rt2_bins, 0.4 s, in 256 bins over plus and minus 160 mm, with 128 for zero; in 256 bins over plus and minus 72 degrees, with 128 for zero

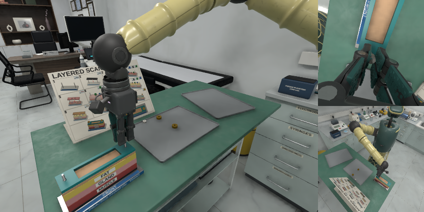R 705 110 142, 1 0 -100, 97 -25 1, 11. Camera 404 385 431, 48 -75 -44, -85 -53 -2

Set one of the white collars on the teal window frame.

0 128 128 125 128 128 128 255
